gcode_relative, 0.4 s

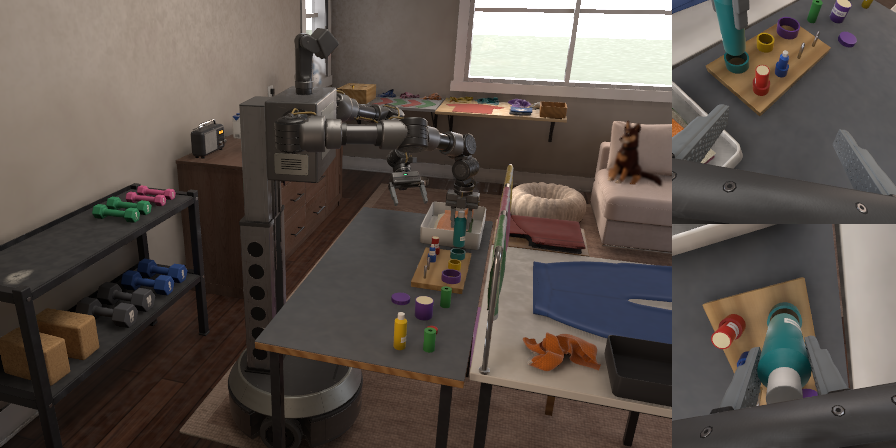R 620 -21 148, 0 0 -100, 99 -14 0, 43. L 434 113 179, 32 -71 -63, -91 -41 0, 107. Base. Camera 524 -2008 906, -16 92 -36, 98 18 1

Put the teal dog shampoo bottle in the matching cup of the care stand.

T1 G91 G1 X0.3 Y0.1 Z-14.6 A0.0 B0.0 C0.0 S36.6
